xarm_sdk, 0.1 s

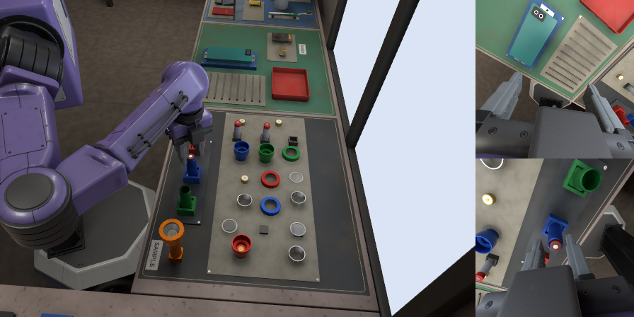R 338 -323 95, 0 0 -100, -98 -21 0, 34. L 581 82 230, 0 0 -100, 0 -100 0, 94. Base. Camera 224 -873 722, 26 60 -75, 94 -35 4
right.set_servo_cartesian([337.5, -323.0, 95.0, -179.9, 0.1, -77.9])
right.set_gripper_position(309)
left.set_servo_cartesian([580.9, 81.6, 230.3, -180.0, 0.0, 0.0])
left.set_gripper_position(850)
base.move(0.0, 0.0, 0.0)

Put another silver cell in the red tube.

right.set_servo_cartesian([351.5, -314.1, 110.9, -179.9, 0.1, -77.9])
left.set_servo_cartesian([581.1, 81.8, 230.4, -180.0, 0.0, 0.0])
